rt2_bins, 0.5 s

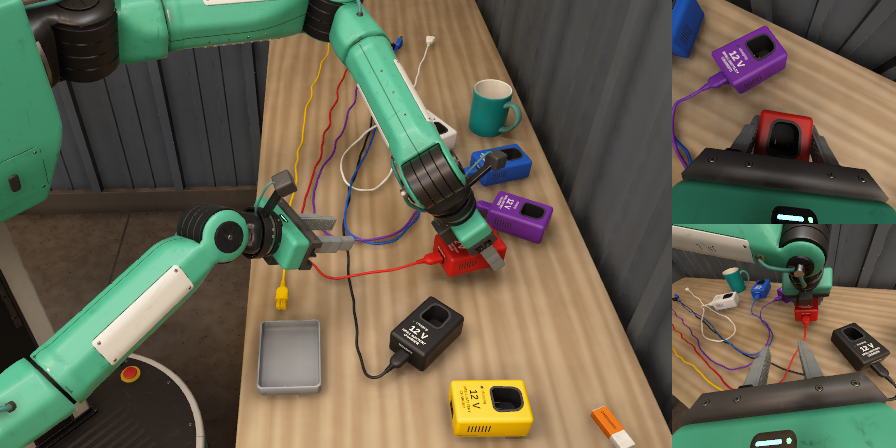R 446 384 130, 23 86 -45, 97 -26 0, 40. L 585 592 44, 26 48 -84, 88 -48 -1, 65. Camera 928 -131 795, -50 54 -68, 73 68 0

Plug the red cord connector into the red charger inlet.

0 128 128 128 128 128 128 162 129 129 111 128 128 128 129
